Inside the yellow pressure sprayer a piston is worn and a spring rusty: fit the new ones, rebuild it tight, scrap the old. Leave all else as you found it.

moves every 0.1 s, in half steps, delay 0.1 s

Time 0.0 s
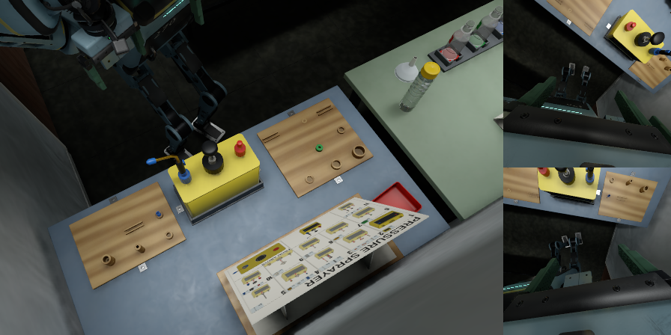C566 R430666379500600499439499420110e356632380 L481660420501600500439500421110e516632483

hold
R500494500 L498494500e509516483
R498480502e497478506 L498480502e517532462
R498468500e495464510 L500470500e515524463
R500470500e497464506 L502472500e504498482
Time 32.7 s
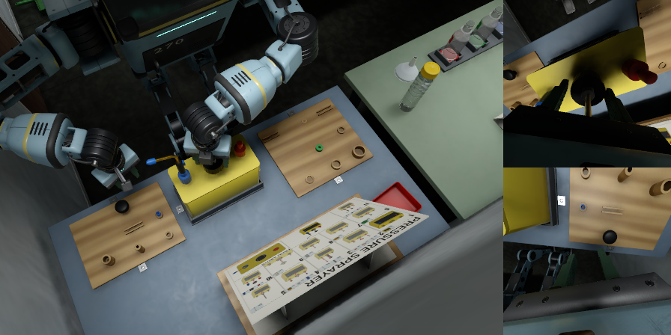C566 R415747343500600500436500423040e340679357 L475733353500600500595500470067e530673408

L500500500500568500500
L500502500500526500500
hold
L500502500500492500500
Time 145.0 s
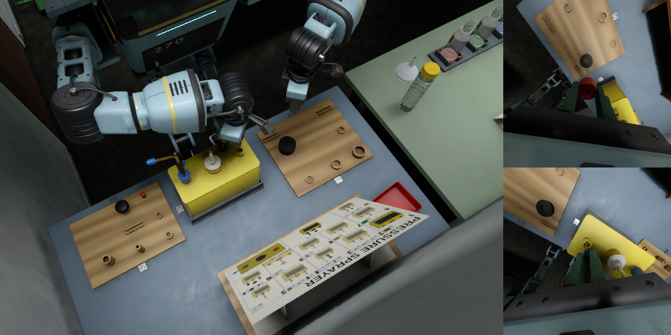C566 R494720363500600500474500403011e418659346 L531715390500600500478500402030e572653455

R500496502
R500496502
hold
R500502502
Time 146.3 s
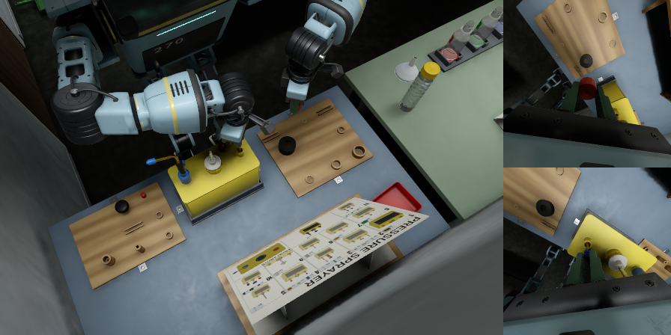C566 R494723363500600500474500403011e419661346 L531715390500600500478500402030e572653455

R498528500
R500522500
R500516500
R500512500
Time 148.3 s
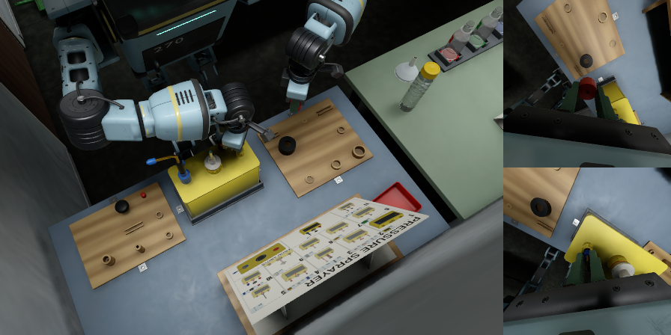C566 R494729364500600500474500403012e419664345 L531715390500600500478500402030e572653455

R500502494
R502504496
R502504500
R500506502
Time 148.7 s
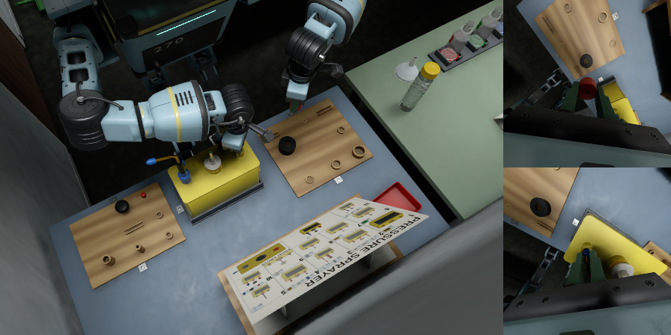C566 R494730363500600501474501403011e420664345 L531715390500600500478500402030e572653455

R498504502
hold
hold
R500510500
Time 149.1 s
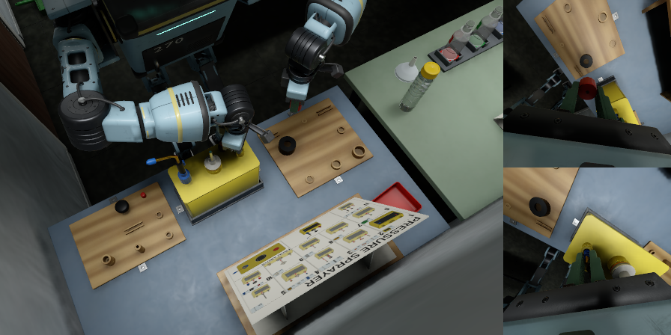C566 R494731363500600500474500403011e420664345 L531715390500600500478500402030e572653455

R500518500
R500516500
hold
hold
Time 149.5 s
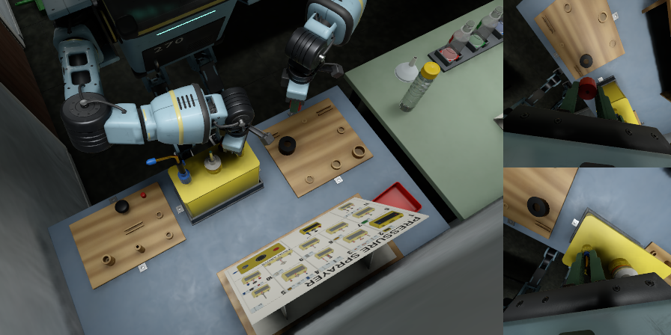C566 R494733363500600500474500403011e420666345 L531715390500600500478500402030e572653455

hold
R500500500500500500514
hold
hold
hold
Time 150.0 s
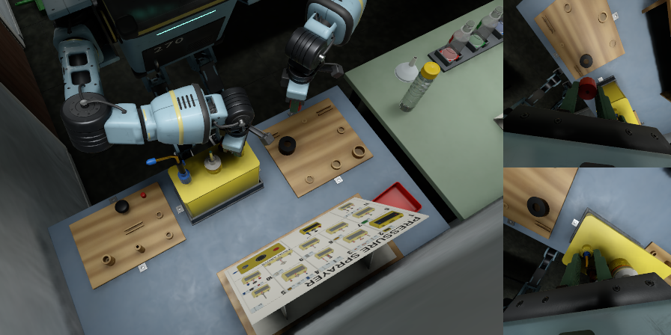C566 R494733363500600500474500403025e420666345 L531715390500600500478500402030e572653455

R500486500
R500462500
R494438502e493464507
R487420507e483454507
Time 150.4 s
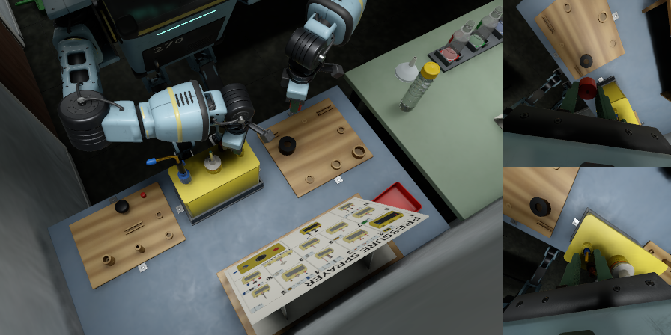C566 R494726364500600500474500403025e419662345 L531715389500600500478500402030e572653455

R463418519e464454503 L492500495
R431430536500502500500e440458497 L476500480
R402454530500506500500e417468493 L453504462
R386472507500512500500e397482490 L429504444
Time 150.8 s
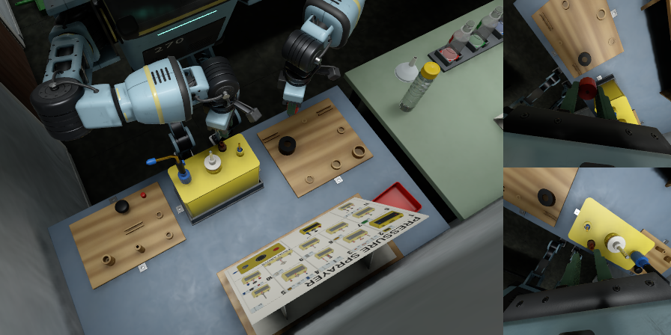C566 R480711369500600500472500404025e406653345 L526715386500600500478500402030e569652449

R380490482500518502500e381498490 L414506433
R381506468502522502500e375512494 L408506427
R386526461502520502500e373528498 L412506431
R392544461500518502500e380540504 L420506436
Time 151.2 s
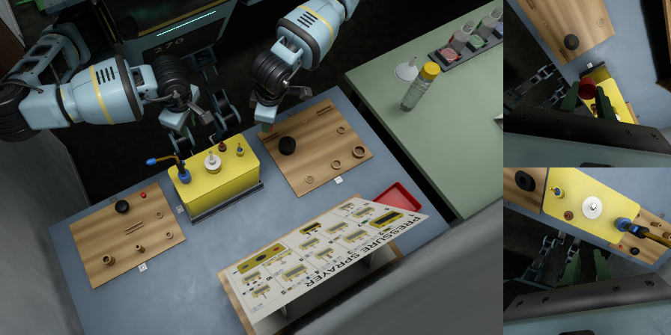C566 R455712363501600500459500409025e380655344 L507716371500600500478501402030e555652431

R399558462500516502500e391548511 L438504449
R407568462500514500500e397552519 L459502467
R411576461500514500500 L476502482
R416578459500514500500
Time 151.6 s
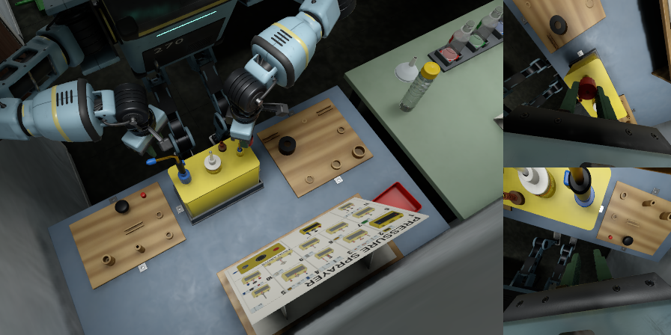C566 R434726355501600500449500414025e357666347 L497717363500600500478500402030e546653422

R422584456500516502500
R428588456500518502500
R441598463500518500500
R456608474498514500500e473536516
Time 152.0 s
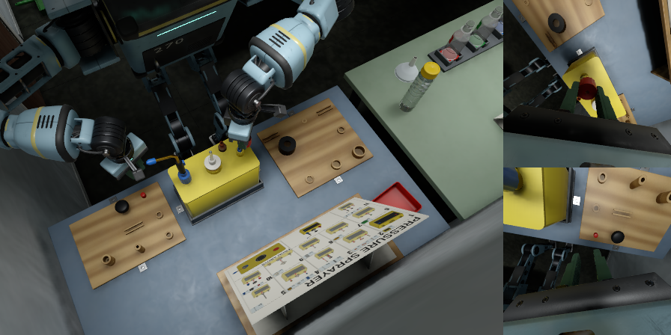C566 R419746346500600501439501421025e343678354 L497717363500600500478500402030e546653422

R473612486498508500513e496528502
R490610497500504500500e515526489
R500594502
R502564502
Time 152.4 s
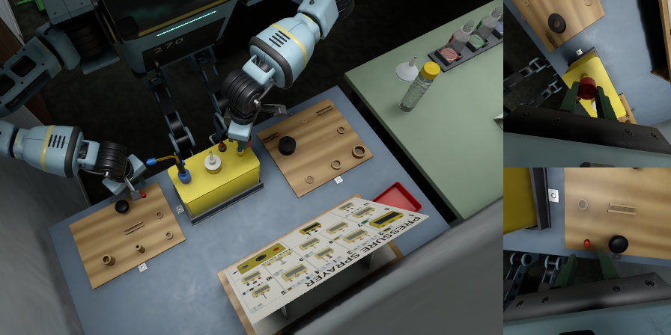C566 R415769344500600501436501423038e345684353 L497717363500600500478500402030e546653422

R502534500
hold
L500500500
hold
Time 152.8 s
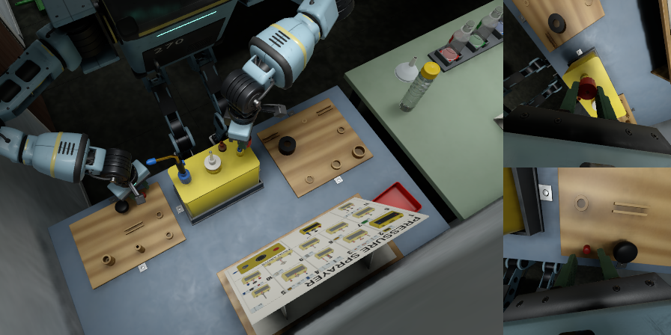C566 R416773344500600501436500423038e346686352 L497717363500600500478500402030e546653422

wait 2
R500518502498500500500 L490518505
R502536502 L483536507
R502540500 L481544510
R500534498500500500470 L483536507
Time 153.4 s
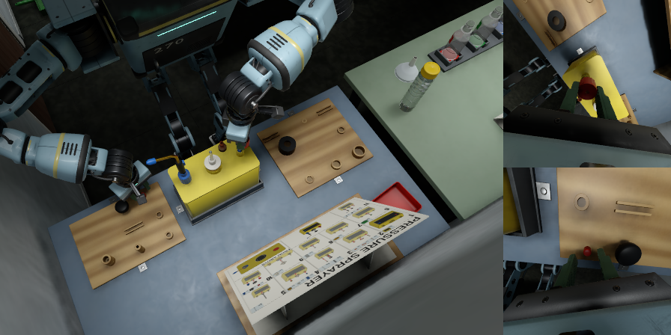C566 R416778344500600500436500423038e348688351 L495722364500600500478500402030e545655421

R500520500 L488526505
L496514502
L500510502
L502508500
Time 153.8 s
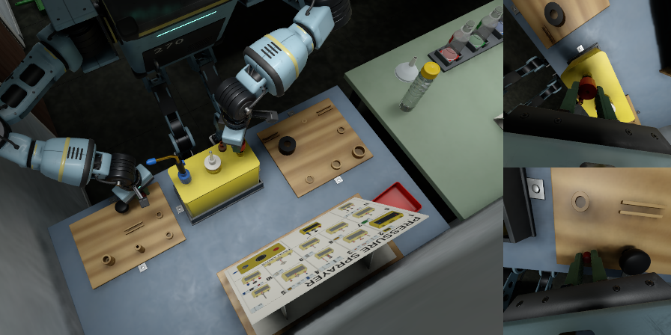C566 R416782344500600500436500423015e349689350 L493727365500600500478500402030e545657420

L502510500
L500512500
hold
hold
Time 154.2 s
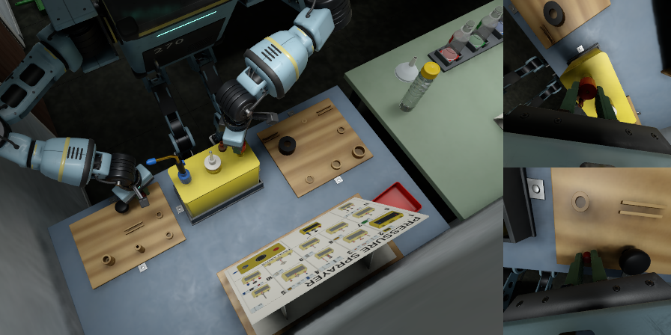C566 R416782344500600500436500423015e349689350 L493729365500600500478500402030e545658420

hold
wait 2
R500476500 L502502500e496494498
R500446500 L502506498
R500414498 L502508498500502500500
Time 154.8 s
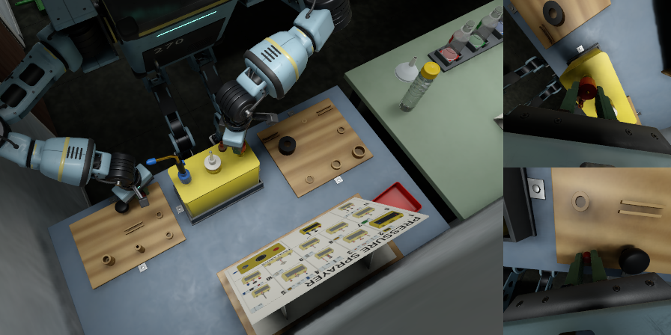C566 R416778344500600499436500423015e347686351 L493729365500600500478500402030e545658420

R498392500 L500512500
R502378502500498500500 L500510500
R511380507500496500500e489462509 L500512502
R532388519500490500500
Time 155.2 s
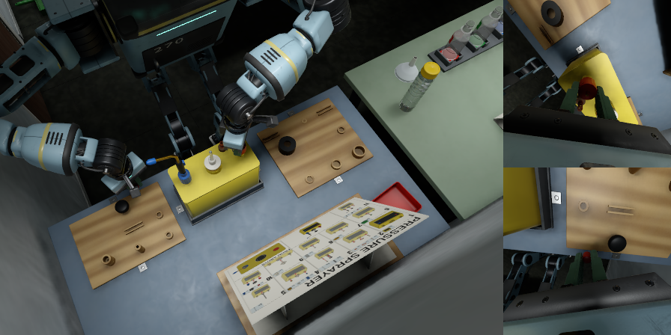C566 R416755344501600499436500423015e341680355 L493731364500600500477500403030e545659419

R551398532502484502500
R563412539502482502500
R563426539500482500500
R549446530500486500500e551458480
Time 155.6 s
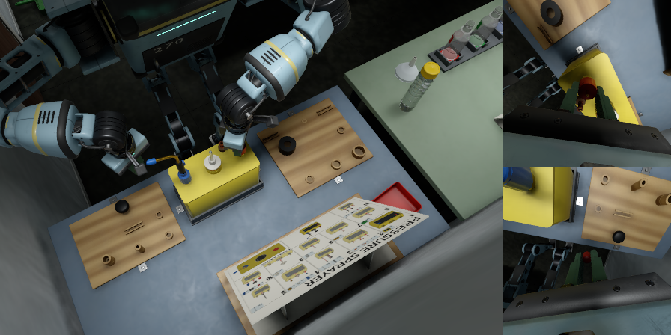C566 R427733351500600499445500416015e352671349 L493731364500600500477500403030e545659419

R530466520500492500500e535470489
R515484509
hold
R500502500502500500500
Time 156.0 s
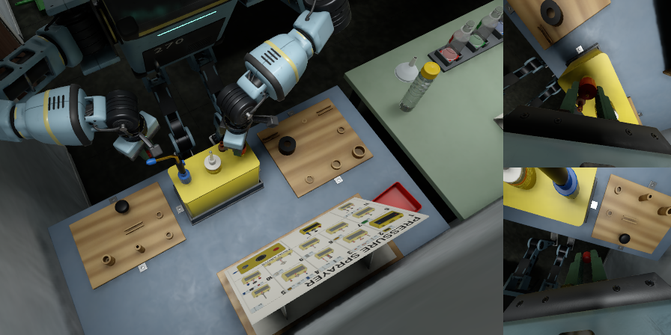C566 R433727355500600499450499414015e356667348 L493731365500600500477500403030e545659419

hold
R500500498
L500502502
L500498502
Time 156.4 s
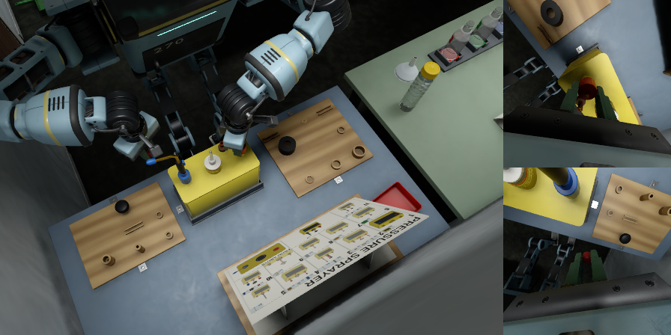C566 R433727355500600500450500414015e356667348 L493731365500600500477500403030e545659419

hold
hold
L500504500
L500508500
hold
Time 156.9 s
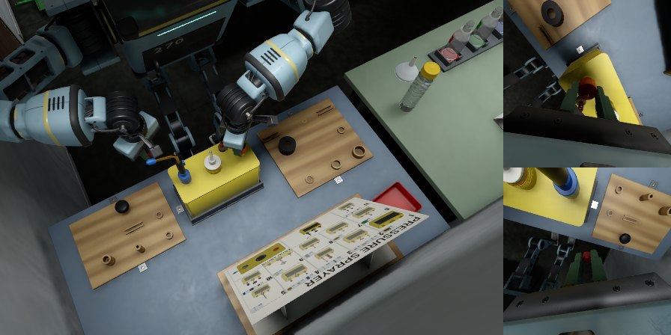C566 R433727355500600500450500414015e356667348 L493731365500600500477500403030e545659419

hold
L500502500
L500498500
hold
hold
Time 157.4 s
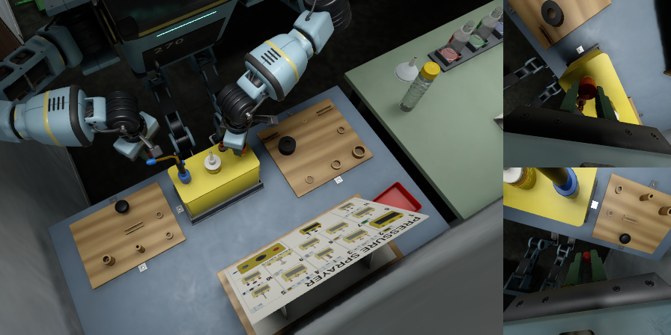C566 R433727355500600500450500414015e356667348 L493731365500600500477500403030e545659419

L500504500
L500508500
hold
hold
L500502500
